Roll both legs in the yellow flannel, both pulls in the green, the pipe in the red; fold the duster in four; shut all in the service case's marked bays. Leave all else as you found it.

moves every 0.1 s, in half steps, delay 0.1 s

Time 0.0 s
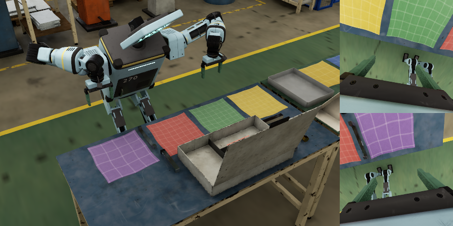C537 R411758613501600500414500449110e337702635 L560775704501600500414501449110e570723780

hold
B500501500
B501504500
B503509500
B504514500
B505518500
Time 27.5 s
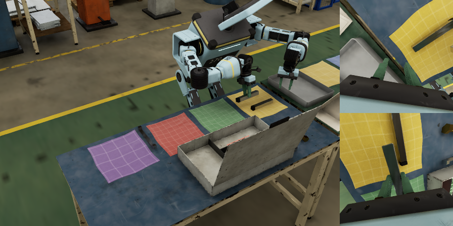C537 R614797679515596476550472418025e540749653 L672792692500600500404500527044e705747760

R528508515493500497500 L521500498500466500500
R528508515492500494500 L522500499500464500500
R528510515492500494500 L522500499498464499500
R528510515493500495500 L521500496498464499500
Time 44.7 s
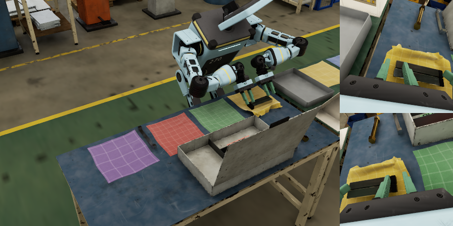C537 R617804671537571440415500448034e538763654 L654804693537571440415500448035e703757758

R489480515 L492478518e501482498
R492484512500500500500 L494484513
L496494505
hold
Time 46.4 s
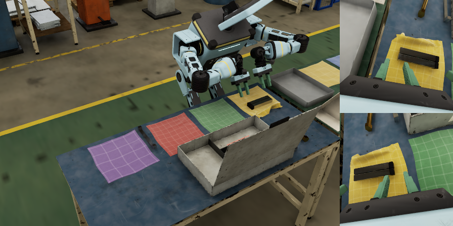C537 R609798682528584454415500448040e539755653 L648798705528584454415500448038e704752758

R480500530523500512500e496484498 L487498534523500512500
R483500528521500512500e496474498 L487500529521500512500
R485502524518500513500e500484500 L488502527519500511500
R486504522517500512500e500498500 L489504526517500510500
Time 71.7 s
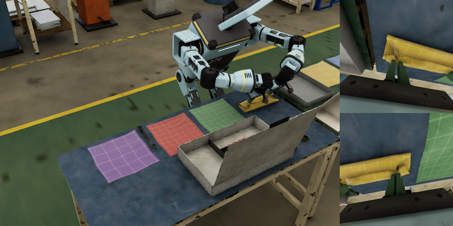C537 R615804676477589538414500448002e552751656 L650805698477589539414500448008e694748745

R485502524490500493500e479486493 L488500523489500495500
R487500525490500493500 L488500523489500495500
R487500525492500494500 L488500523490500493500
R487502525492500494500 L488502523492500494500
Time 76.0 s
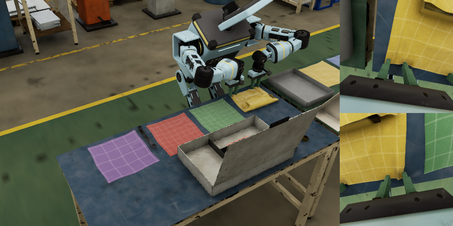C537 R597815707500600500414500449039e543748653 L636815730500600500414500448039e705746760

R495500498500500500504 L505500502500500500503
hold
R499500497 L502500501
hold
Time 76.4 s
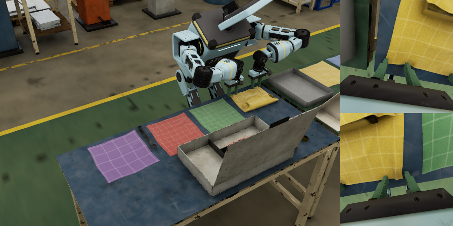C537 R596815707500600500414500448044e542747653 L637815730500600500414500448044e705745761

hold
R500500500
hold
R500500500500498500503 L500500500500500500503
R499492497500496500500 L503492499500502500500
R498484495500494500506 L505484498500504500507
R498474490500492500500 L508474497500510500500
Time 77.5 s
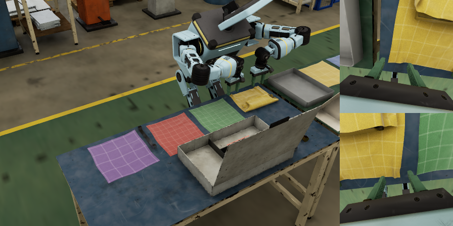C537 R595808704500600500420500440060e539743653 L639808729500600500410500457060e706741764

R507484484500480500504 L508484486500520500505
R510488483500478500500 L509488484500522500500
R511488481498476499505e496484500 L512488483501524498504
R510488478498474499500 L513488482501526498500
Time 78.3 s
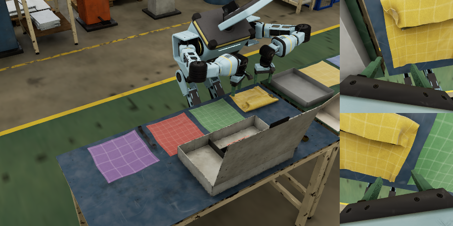C537 R600801694500600500449500414082e535739652 L645802721500600500400500496083e706737766

R513492475500466500504 L515494476500532500504
R514494473500468500500 L513494475500532500500
R513496475500468500504 L512496477500532500503
R514496478500470500500 L514498478500530500500
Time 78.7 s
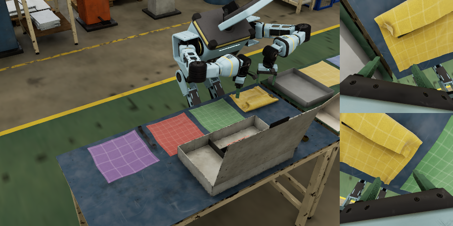C537 R603800689500600500472500404090e535740652 L648800716500600500402500520090e706737765

R514498478498472499503 L513498480500528500504
R513500480499472497500 L512498479500528500500
R514500482501470498504 L508500477499530502504
R517500481501470498500 L506500476497530501500e498496495
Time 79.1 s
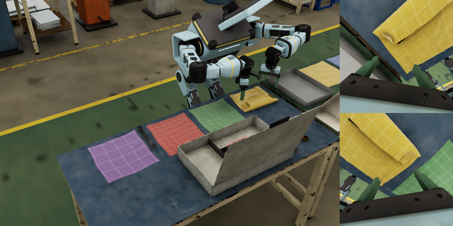C537 R606800684501600500494500400097e535741652 L651800711500600500409500541098e706738764

R519500482499468497504e508500501 L507500475497532501504
R520500485500468496500e506500501 L505500474497532503500
R522500486502468496503e506502501 L502500475497532503503
R522500486502468495500e508506501 L501498474497532503500
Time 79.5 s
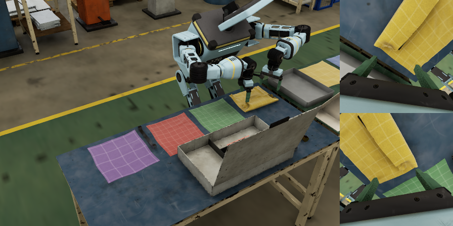C537 R610800680502600501519501402104e537741652 L652800706498600498422499562105e705739762

R524500486501470494503e508506501 L500498471497530503503
R523502488500472496500e506504501 L498504475498528504500
R523498488500474496500 L498500475496524505500
R521502492502478496500 L497502477497520503500
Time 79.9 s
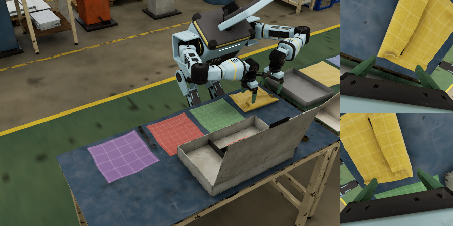C537 R615799677506600503541500409107e539742653 L652800700495600497438499578108e704739760

R521500492502484496503 L497500477497518501500
R518498493502488496500 L496498479499514502500
R518500495501492498500 L496500481499508502500
R519502496 L495502482
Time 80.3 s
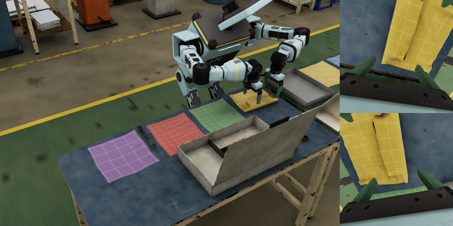C537 R619799676507600505550501414110e541743653 L652800696493600496447500585108e703740758

R519504497 L495506482
R519508497 L493508482
R519510497 L490510483
R516512498 L490510483
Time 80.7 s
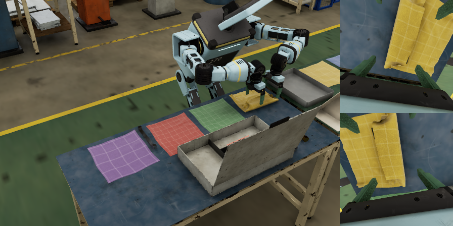C537 R624801675507600505552500414110e545744654 L650801691492600496448500586108e700741753

R515512500 L491510485
R513508501 L493508490
R508504501 L496506494
hold
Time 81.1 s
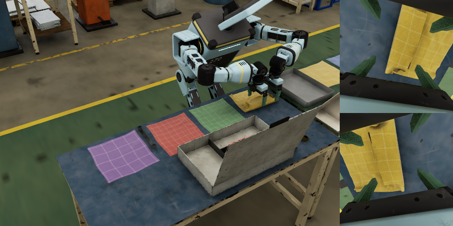C537 R626803675507600505552501414110e547745654 L649803689493600496448500585108e699742751

hold
L500500500
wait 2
R500504500 L500504500
R500508500 L500508500
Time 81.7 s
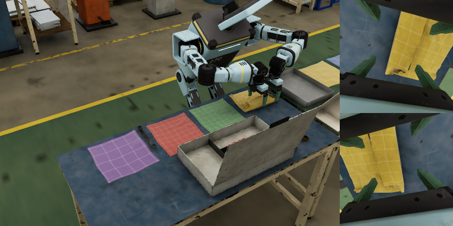C537 R627803675507600505552500414110e548745655 L648803688493600496448500585108e699743751

R500514500 L500514500
R499518502 L499516502
R498522504 L499520502
R498522504 L499522502
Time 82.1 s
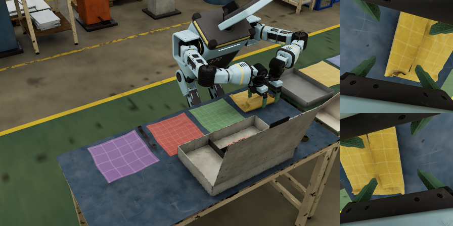C537 R627807676507600505552500414110e548748655 L648807688493600496448500585108e699745751

R497522501 L499522502
R497520501 L497520501
R499514502 L497514501
R499510502 L499510502
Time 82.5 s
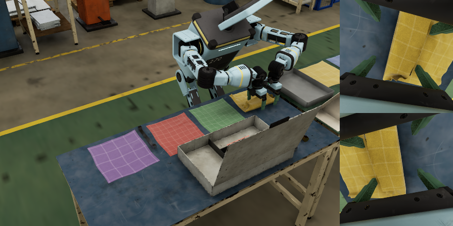C537 R626811676507600505552500414110e548749655 L648811689493600496448500585108e699747751

hold
hold
hold
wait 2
R501500498500500500494 L500500500500500500496
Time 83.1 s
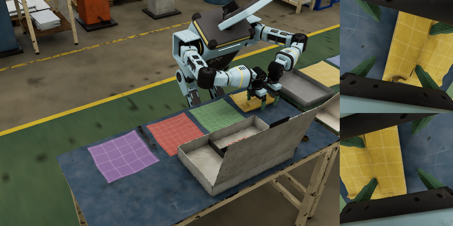C537 R626812676507600505552500414110e548750655 L648812689493600496448500585108e699747751

hold
hold
hold
R502500501500500500494 L501500498500500500494
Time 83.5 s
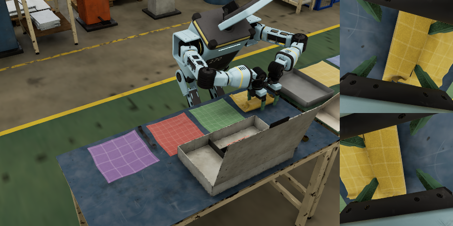C537 R626812676507600505552500414104e548750655 L648812689493600496448500585104e699747751

hold
R500500500
hold
R500500500500500500492 L500500500500500500492
hold
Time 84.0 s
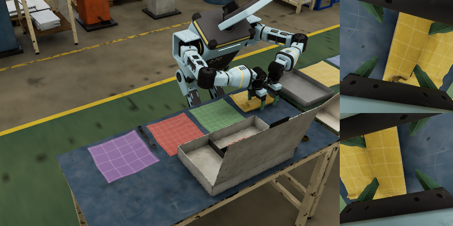C537 R626812676507600505552500414091e548750655 L648812689493600496448500585091e698747751

hold
hold
R501500498500500500491 L500500500500500500491
hold
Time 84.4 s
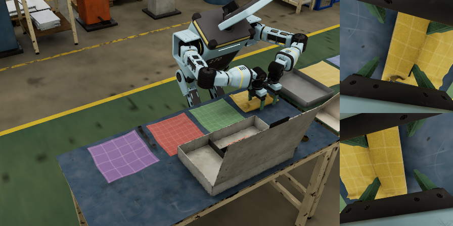C537 R626812676507600505552500414081e548750655 L648812689493600496448500585081e698747751

hold
hold
R500500500500500500490 L500500500500500500491
hold
hold
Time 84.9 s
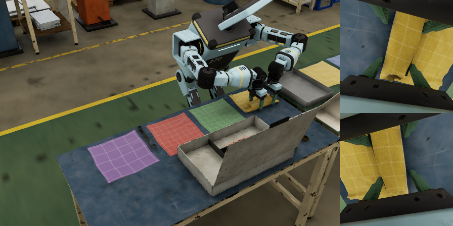C537 R626812676507600505552500414071e548750655 L648812689493600496448500585072e698747751

hold
R501500498498500499491 L501500498500500500491
hold
R500500500500500500500
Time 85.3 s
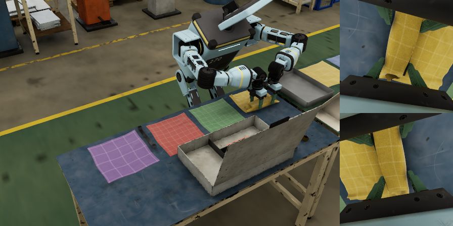C537 R627812676507600504552500414062e548750655 L648812688493600496448500585063e698747751

hold
R500500500500500500492 L500500500500500500492
R501500498
hold
hold
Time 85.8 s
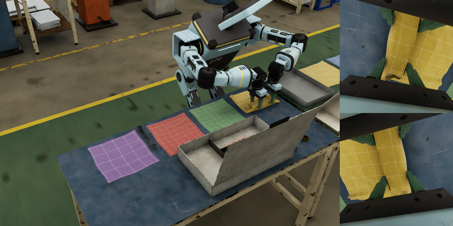C537 R627812675507600504552500414054e548750655 L648812688493600496448500585055e698747751

R500500500500500500494 L500500500500500500493
Re498492499
hold
hold
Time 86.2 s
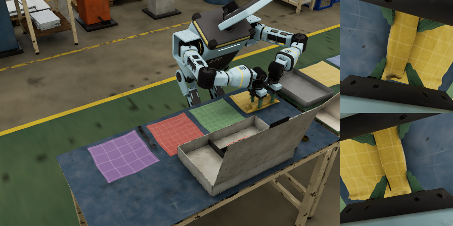C537 R627812675507600504552500414052e548749655 L648812688493600496448500585053e698747751

hold
R500500500500500500506 L500502500500502500506
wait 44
R501500498500500500490 L500500500500500500490
hold
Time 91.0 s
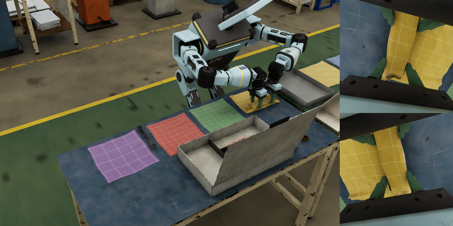C537 R627812675507600504552500414052e548749655 L648812688493600496448500585053e698747751

hold
L501512498500502500489
L501508498
R500506500502500501500
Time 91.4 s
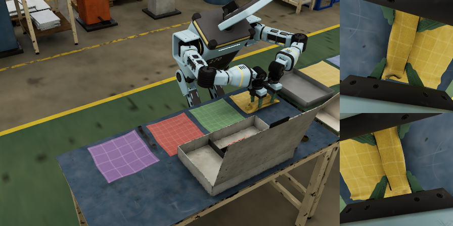C537 R627811675508600504552499414052e548749655 L648811688492600496448499585053e698747750

R500506500
hold
hold
hold
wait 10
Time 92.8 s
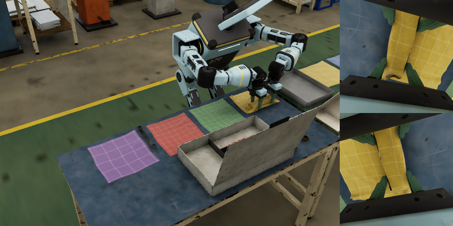C537 R627811675508600504552499414051e548749655 L648811688492600496448499585053e698747751

hold
hold
hold
hold
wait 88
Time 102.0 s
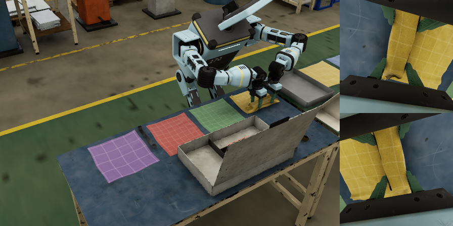C537 R627811675508600504552499414051e548749655 L648811688492600496448499585053e698747751

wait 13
R501506498502500501510
R501506498502500501507
hold
hold
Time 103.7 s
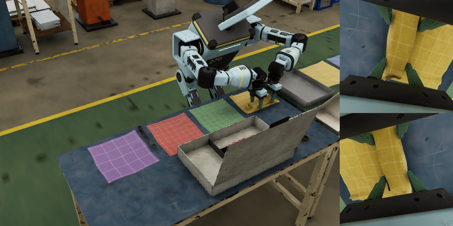C537 R627812675508600505552500414058e548749655 L648812688492600496448499586052e698747751

hold
hold
hold
R500502500
hold
R500502500
R500502500
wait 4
R500500500500500500482
hold
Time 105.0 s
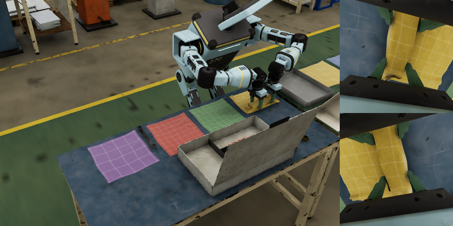C537 R627812675508600505552500414058e548750655 L648812688492600496448499586052e698747751

hold
hold
hold
L500508500498502499500
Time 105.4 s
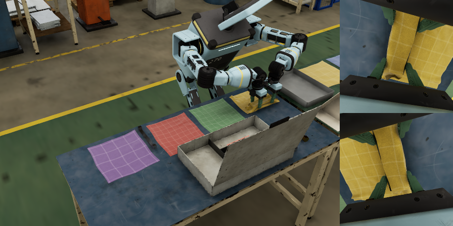C537 R627811675508600505552500414052e548749655 L648811688492600496447499585053e698747751

hold
hold
hold
hold
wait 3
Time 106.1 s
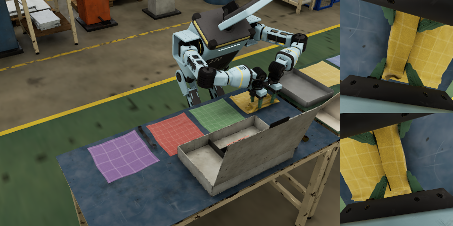C537 R627812676508600505552500414052e548749655 L648811688492600497447499585053e698747751

hold
hold
hold
hold
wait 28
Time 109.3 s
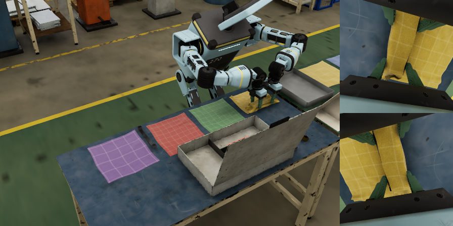C537 R627812676508600505552500414052e548749655 L648811688492600497447499585052e698747751

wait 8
L500504500498502499510
hold
hold
hold
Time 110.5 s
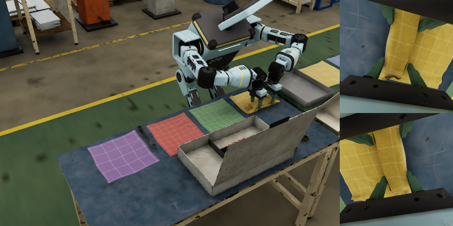C537 R627812675508600505552500414052e548750655 L648812689492600496448499585062e698748751

hold
hold
hold
L500494500e500488500
L500488500
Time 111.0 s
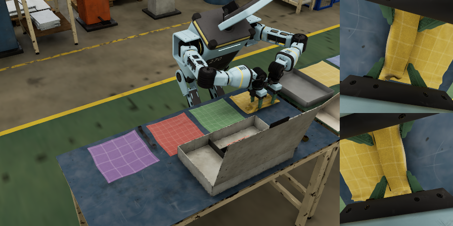C537 R627812675508600505552500414052e548750655 L648812689492600496448499585062e699748751

L498480499
R500502500498500499500 L500476500
R500500500495500498500 L500474500
R499498502490500493500 L501476498
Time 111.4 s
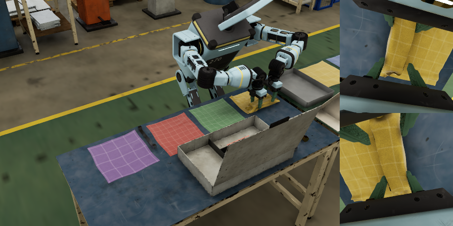C537 R627812675508600504552499415052e548750655 L648807689492600496448500585062e699745751

R499496502484500491500 L502478496504500502500
R499494502483500490500 L502478496509500504497
R499492502481500489500 L502478495517500510500
R498490504480500487500 L505478493524500515500
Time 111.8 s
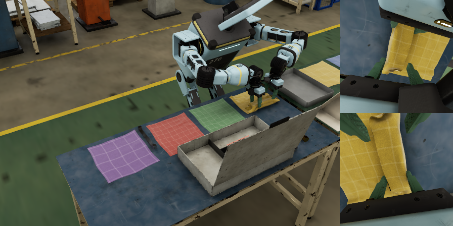C537 R626811676515599492551485415052e546748654 L648802688490599501448494585059e698743750

R498492504478500486500 L506480492528500517500
R498492505478500486500 L504480491529500517497
R496494505478500486500e498486499 L503484493529500517500
R496494505476500485500 L502490495528500517500e471506467
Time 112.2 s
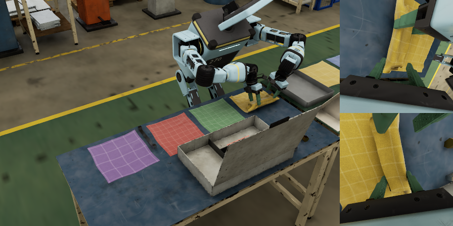C537 R626810677526593473548463420052e545745654 L650797686475594524451466581056e692745743

R498494505476500485500 L502498496527500514500
R498494505478500486500 L502502496525500513496
R497498507480500487500 L501514498527500514500
R498496505478500486500 L501514498526500516500
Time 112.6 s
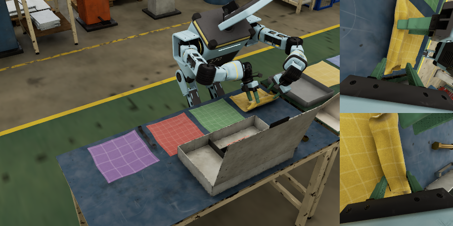C537 R625809678535585459544447427052e546744654 L650797685466585540456448573052e687747739

R496496505479500488500 L500516500524500515500
R498496505483500490500 L500516500521498512500
R498498505484500491500 L500512500516500507500
R497498503486500492500 L500508500511500505497
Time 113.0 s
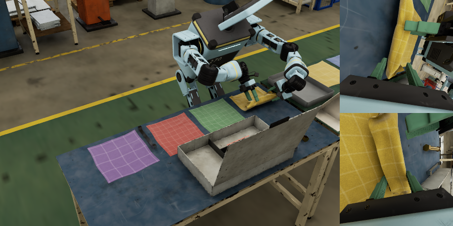C537 R625808679542573446538432437052e550746655 L650801685457572554463431562052e678754731

hold
L500502500
hold
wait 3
L498502505500500500503
